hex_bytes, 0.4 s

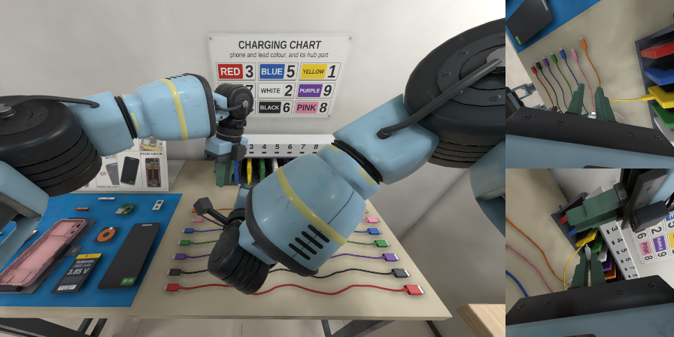R -18 316 319, 1 27 96, 29 -92 25, 7. L -80 310 352, -17 96 -22, 55 28 79, 21. Base. Head 0 37. Camera 426, 0 61 80, 100 0 0

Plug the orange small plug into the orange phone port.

73F8788CF8F96B7B0BFFFA356C19AB6B7781502CFB800800800800800
